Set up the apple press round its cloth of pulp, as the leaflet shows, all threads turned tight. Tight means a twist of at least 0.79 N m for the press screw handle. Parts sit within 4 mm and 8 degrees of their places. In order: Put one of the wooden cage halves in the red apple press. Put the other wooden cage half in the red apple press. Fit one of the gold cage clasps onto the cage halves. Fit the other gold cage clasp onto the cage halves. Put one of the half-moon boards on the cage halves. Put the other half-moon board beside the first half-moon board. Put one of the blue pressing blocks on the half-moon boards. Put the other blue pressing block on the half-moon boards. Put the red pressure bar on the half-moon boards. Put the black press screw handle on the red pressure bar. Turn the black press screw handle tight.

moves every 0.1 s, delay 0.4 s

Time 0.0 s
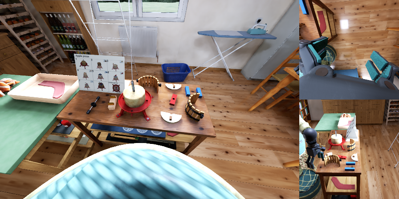C548 R678563340500600499588499453112e595465263

hold
B500500504
B500500514
B500500528
R498500503 B500500542
B500500554
R498499502 B500500564
B500500570
R498499501 B500500574
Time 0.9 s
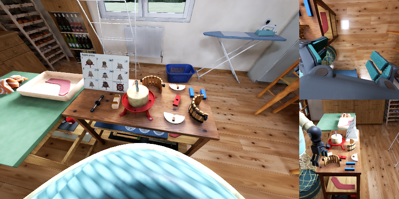C548 R678563340500600500588500453112e596465261

B500500575
B500500573
B500500567
B500500559
B500500549
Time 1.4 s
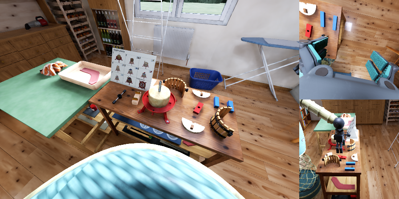C548 R677563341500600499589499453112e596466260

R501500499 B500500537
R501500498 B500500523
hold
R501499497
hold
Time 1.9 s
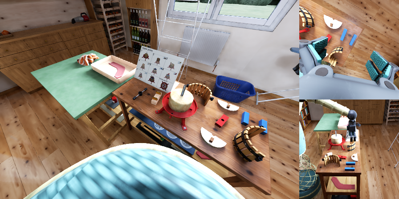C548 R677563341501600499589499453112e596466262

hold
R499500501
hold
hold
R493502494
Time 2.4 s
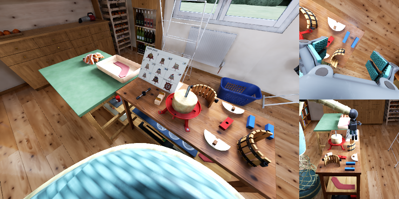C548 R678563340500600499588499453112e595465263

R485506488500501500487
R476516481500504500500
R471526476500505500478
R469533474500505500500
R468534473500505500491
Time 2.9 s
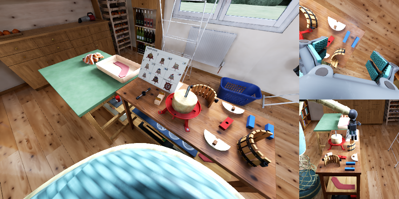C548 R676564338500600499588499453112e594465262

R468534473500505500500
R469534474500504500491
R469535474500504501500
R469535474500504501490
R469535474499504500500
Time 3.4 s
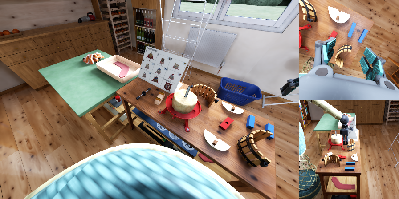C548 R661580325501600500584499446081e585459257

R469535474499504500488
R470535474500505501500
R472534475500505501500
R477530480500503500500
R482524486
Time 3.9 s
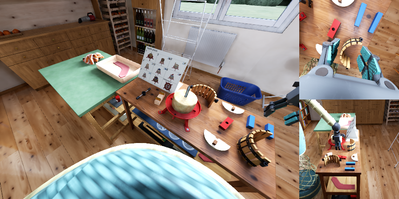C548 R646597312501600500580500440062e579457255

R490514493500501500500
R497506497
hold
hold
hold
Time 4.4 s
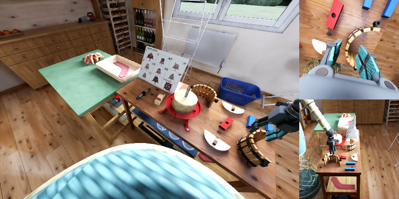C548 R632615300500600500576500435051e580458256

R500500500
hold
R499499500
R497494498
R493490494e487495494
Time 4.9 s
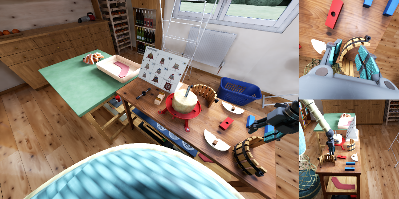C548 R632615300500600500576500435051e580458257

R482492486
R474497480
R478503482
R487506489
R494506496499501501500
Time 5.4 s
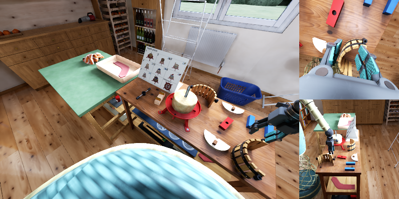C548 R630613298500600500576500435051e577457255

R498504499
hold
hold
hold
R494493496
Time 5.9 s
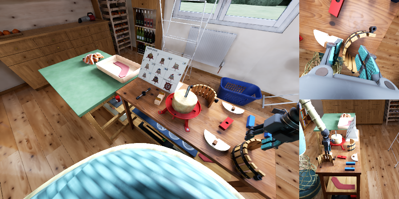C548 R621615292500600500575500434051e573455252

R487489490
R480495485
R478506484
R487509490
R495505496
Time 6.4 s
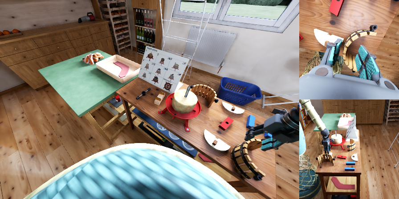C548 R620614291500600500575500434051e572454251

hold
R500500500
hold
hold
R504509505
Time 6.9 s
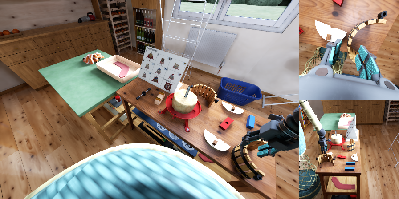C548 R613615285500600500575500434051e568453248

R508519510
R509526510
R506525506
R501517502
R500509500
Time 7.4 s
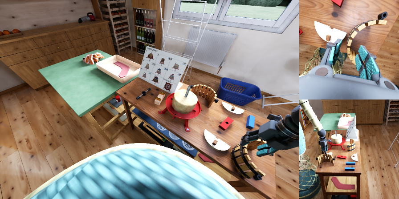C548 R615618287500600500575500434051e571453249

R500504500
hold
hold
hold
hold
